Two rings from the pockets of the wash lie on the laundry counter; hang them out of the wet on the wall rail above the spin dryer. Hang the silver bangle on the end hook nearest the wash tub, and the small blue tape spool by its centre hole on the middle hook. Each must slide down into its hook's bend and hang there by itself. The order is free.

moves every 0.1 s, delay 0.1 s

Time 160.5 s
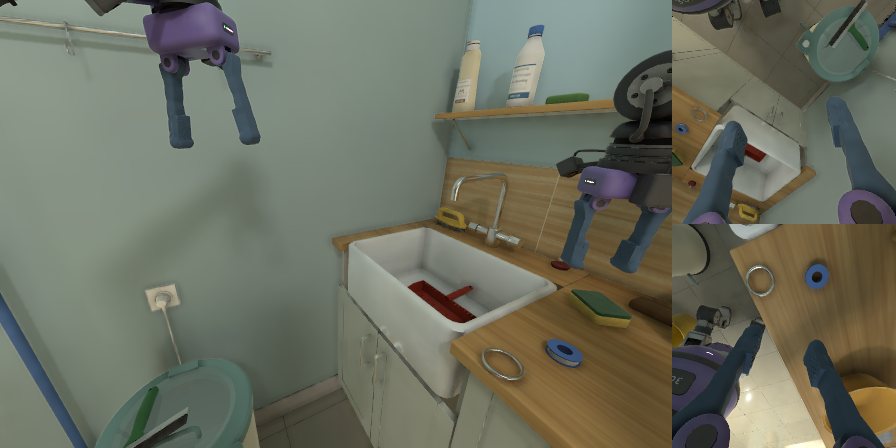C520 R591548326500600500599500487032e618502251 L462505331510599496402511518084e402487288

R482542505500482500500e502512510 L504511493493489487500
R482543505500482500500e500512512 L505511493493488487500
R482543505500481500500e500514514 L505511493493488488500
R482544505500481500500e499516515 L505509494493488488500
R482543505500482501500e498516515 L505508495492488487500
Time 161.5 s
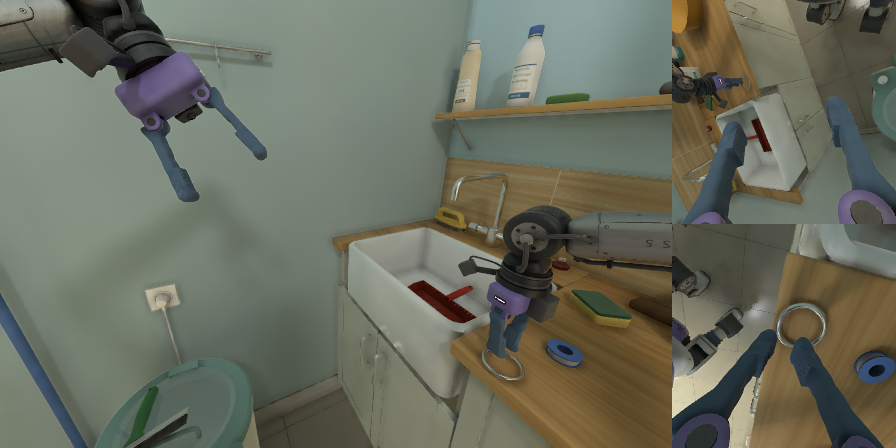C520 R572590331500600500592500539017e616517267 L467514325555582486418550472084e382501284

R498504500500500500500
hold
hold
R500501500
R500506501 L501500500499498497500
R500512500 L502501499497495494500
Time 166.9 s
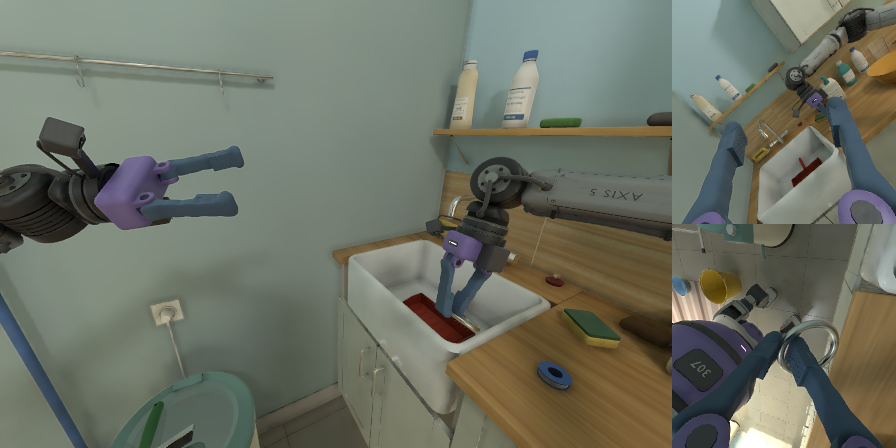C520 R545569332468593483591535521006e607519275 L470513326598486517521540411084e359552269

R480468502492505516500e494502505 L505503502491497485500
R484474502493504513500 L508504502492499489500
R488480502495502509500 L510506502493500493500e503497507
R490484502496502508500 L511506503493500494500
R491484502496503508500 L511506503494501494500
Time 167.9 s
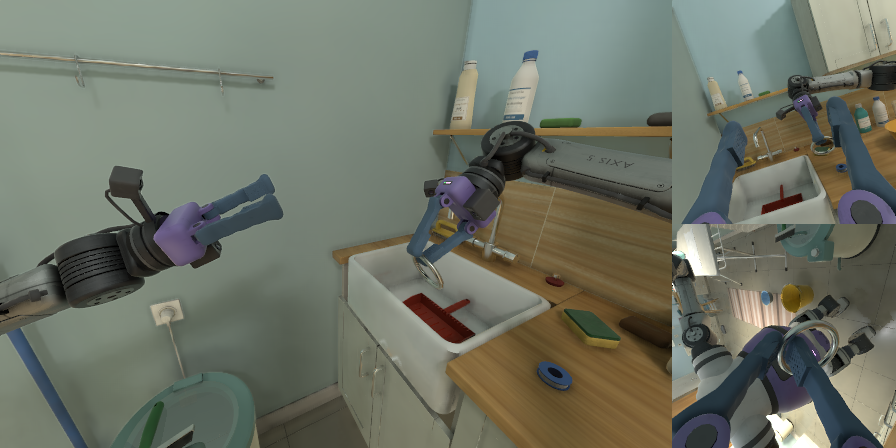C520 R530545334433569472571570500006e602522279 L481519328589464527530505405084e364563280

R494489501497502506500 L515506502495502499500
R490482502495503509500 L525508505491504498500
R483471503493504513500 L539512508486505499500
R480467504492504515500e492501504 L546513508483505500500
R480467504492505516500 L545512507483505500500
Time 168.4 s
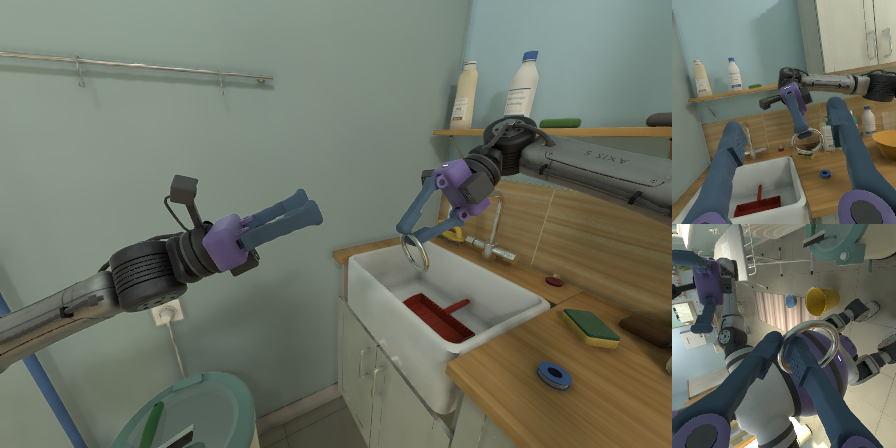C520 R524533335420553470557581490006e600524281 L497524331590467527524487404084e378574297

R479471502493504514500 L535509505487504500500
R477479500495503511500 L523505503491502500500
R475488497497502506500 L511503503
R475496495499501502500
R480500496
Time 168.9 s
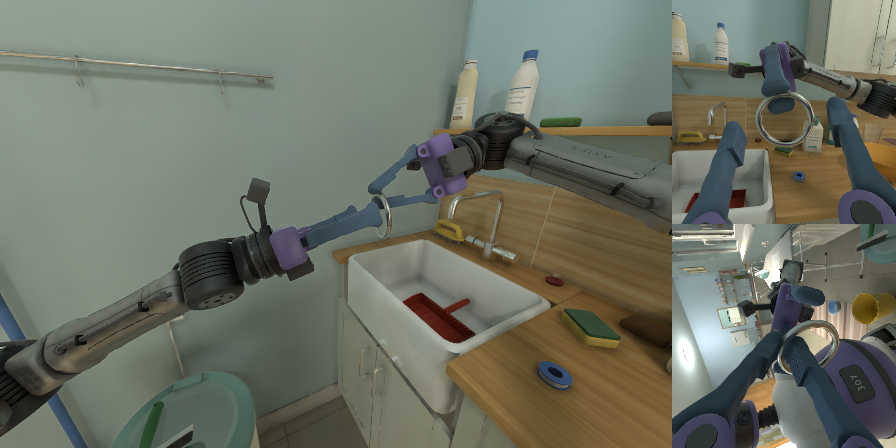C520 R513522335411534471540589479006e597525283 L511527333592471528519469407084e390579305

R487501497 L499500500499500500500
R493501498 L500500500
hold
R500500500
hold
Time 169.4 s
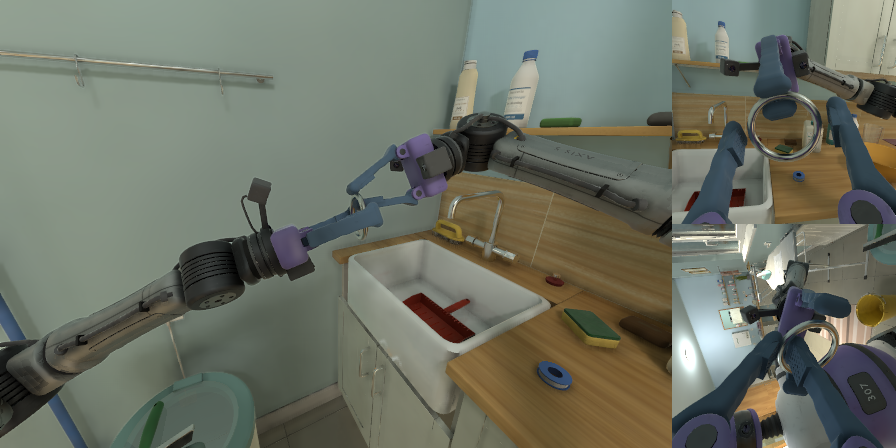C520 R506522334410533471540589479006e595525284 L511528333592472528519469407084e390579305

L500500500500500500476
hold
hold
hold
R500500500500500500520
hold
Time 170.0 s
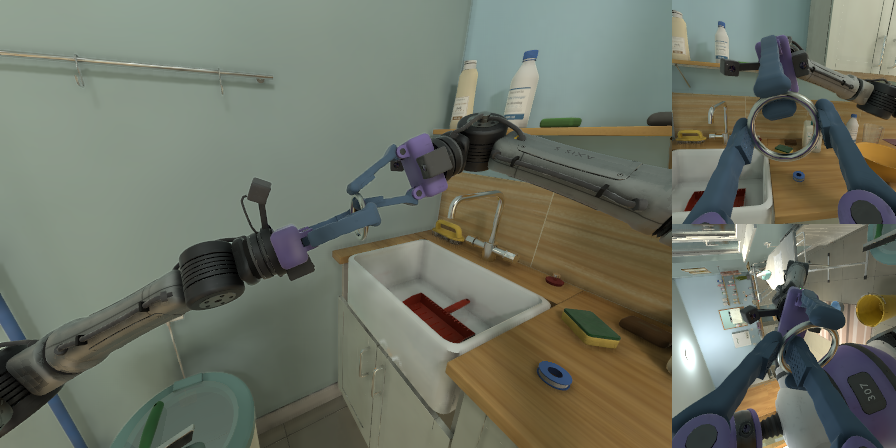C520 R506522334410533471540589479006e595525284 L511528333592472528519469407063e390579305

hold
hold
hold
hold
hold
R505500501 L498500500
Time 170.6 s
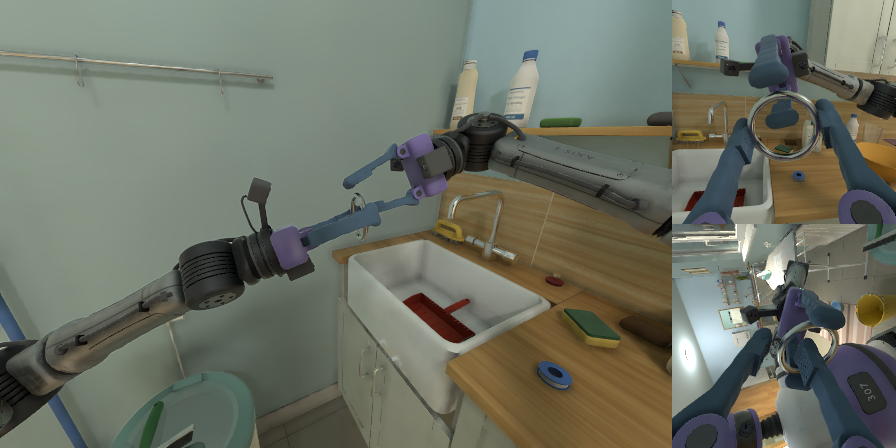C520 R506522334410533471540589479026e595525284 L511528333592472528519469407063e390579305

R511499503500500500540 L495500499
R521502504500500499540e508498495 L490497503500498501500
R531508505501501496540 L484494509501494501500
R538516504502501492527 L479488518501490501500
R540526503502502488500 L476483528500486502500e496497498
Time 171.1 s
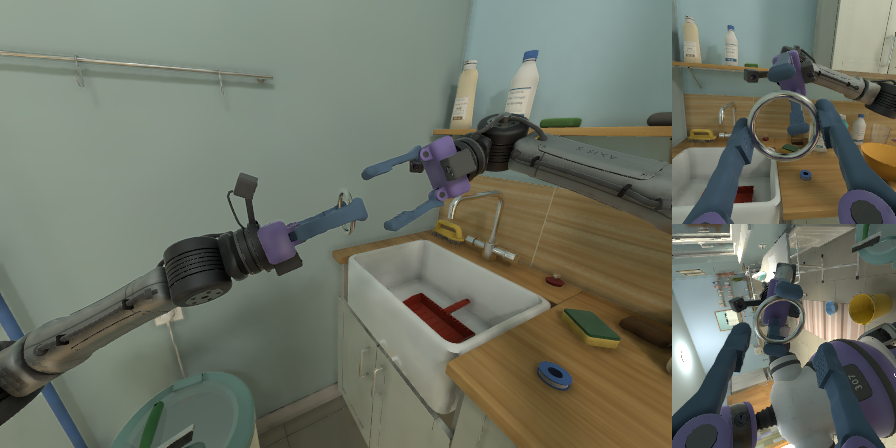C520 R520526336412539473545587479070e601525281 L504525338589473536527470409063e385577303

R541532502503503485500 L475480534500483502500e500496502
R541535502503502484500 L474479535500482502500e501493504
R541536501503502483500 L473478535501482502500
R542537501503503483500 L473479536501482502500
R542537501503503483500e514495488 L473478536501482502500
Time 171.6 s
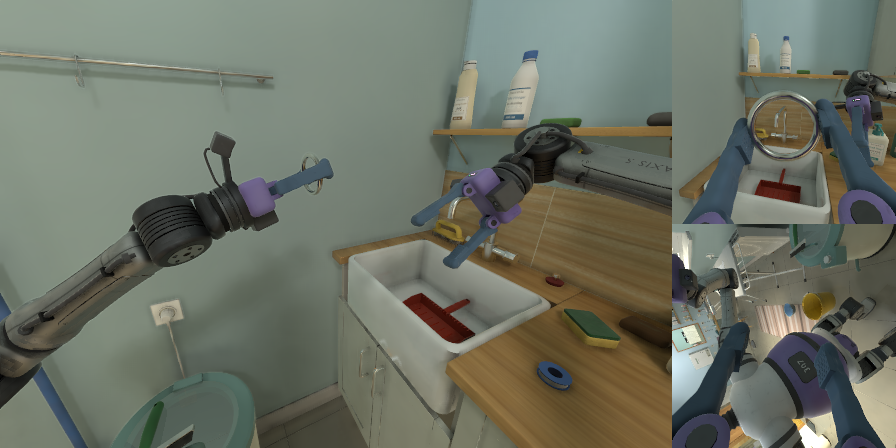C520 R540543337425563479566573481070e609524276 L491514355576476561554472421063e385573304

R542536502503503483500 L473478535500482502500
R541535502503503483500 L473479535500482502500
R541536501503502483500 L473479535501482502500
R542536501503502483500 L473478535501481502500
R542536501503503483500e510498489 L473478534500481502500
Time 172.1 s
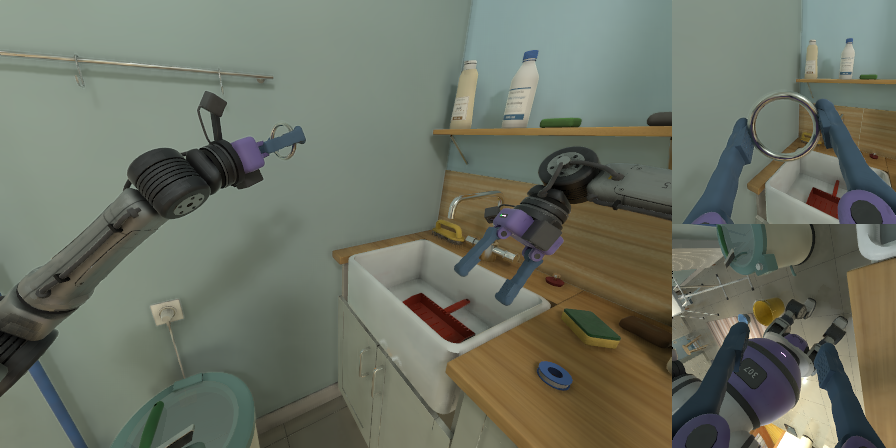C520 R564564338448584487585549480070e616523269 L475502375552478583579476444063e388567309

R542535502504503483500e509498490 L473479534500482502500
R542535502504503483500e508500492 L472479534501482502500
R542535501503503484500 L472479534501482502500
R543535501503503484500 L472478534501482502500
R542535501503503483500 L473478533501482502500
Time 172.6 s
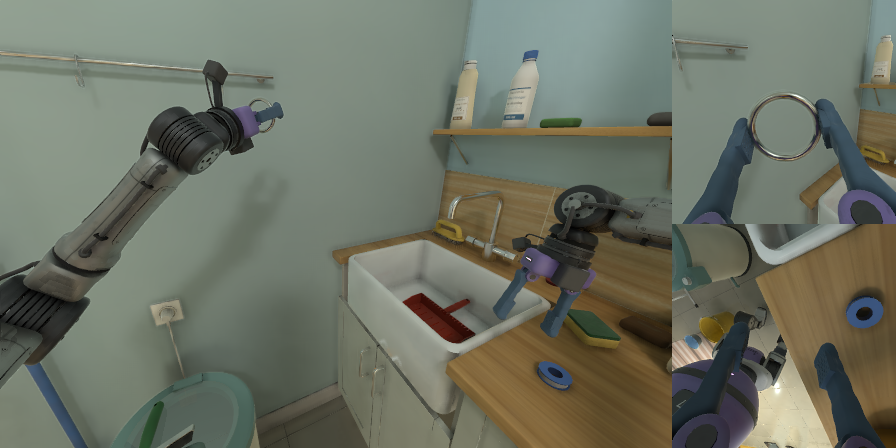C520 R590586338479598496595520477070e623525264 L458489396518478596595480478063e398557317

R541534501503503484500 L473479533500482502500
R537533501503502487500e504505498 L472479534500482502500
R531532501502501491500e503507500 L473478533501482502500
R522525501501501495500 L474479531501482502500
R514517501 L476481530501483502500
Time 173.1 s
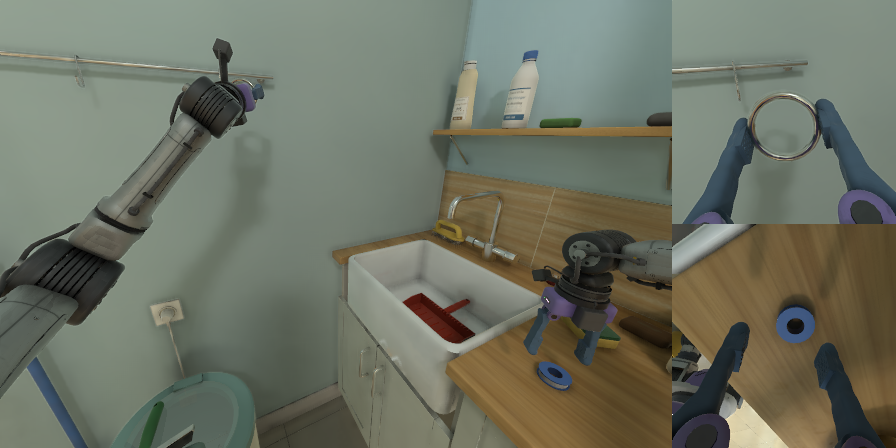C520 R608602339499600500597501474070e625528263 L444478413488478597598483508063e407549322

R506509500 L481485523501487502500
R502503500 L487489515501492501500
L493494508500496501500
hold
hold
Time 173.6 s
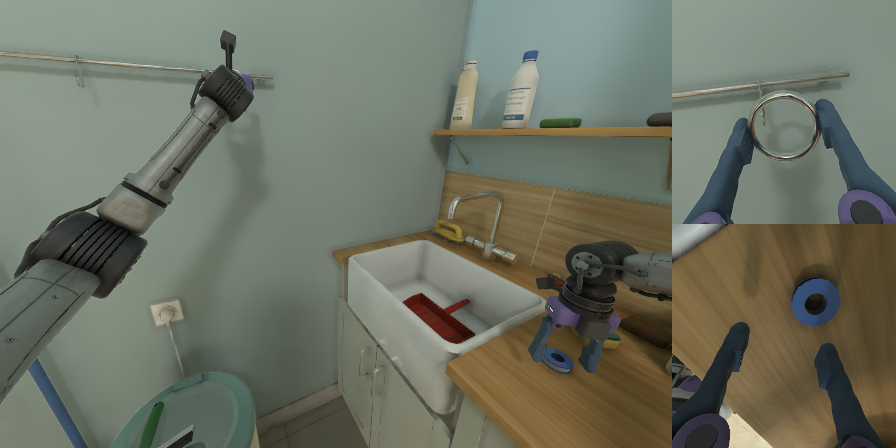C520 R610606339500600500596500474070e625530263 L436472423472477593596486526063e417540325

hold
hold
R503501504 L494502505500499499500
R508502509 L487504511500498499500
R514503515 L480506518499498500500
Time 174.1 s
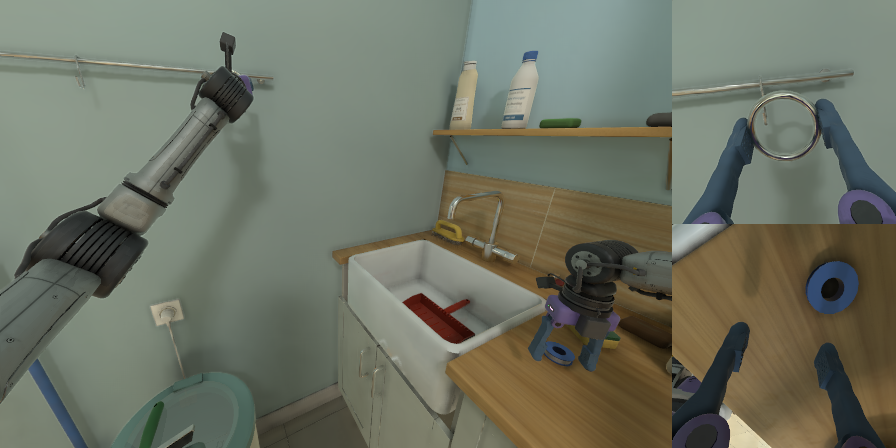C520 R612606340500600500596500473070e625531264 L435472424470477593595485527063e417540325

R519504519 L476507521499497500500
R521505520 L479506521
R520506520 L486504519500499499500
R515509515 L491505514
R510513510 L495508509
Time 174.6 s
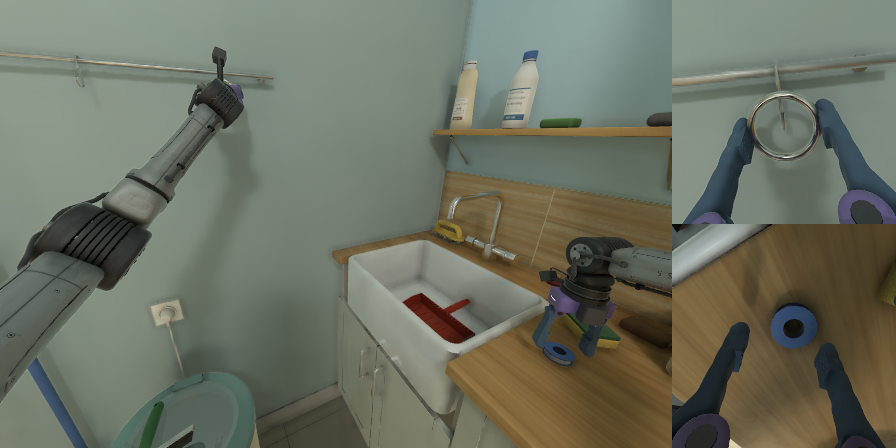C520 R622609351499600499596500474070e618539273 L424476436467478592594485530063e419536325

R505515505 L497511505
R501515502 L499512502
R500511500 L500510500
R500505500 L500506500
L500503500
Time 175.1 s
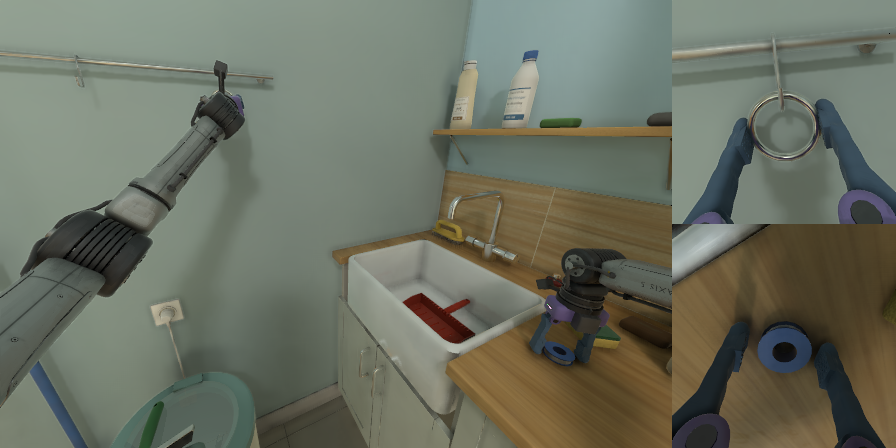C520 R624616352500600500596500474070e616543275 L423481437467478592594485530063e418540325

hold
hold
R501500500500500500477
hold
hold
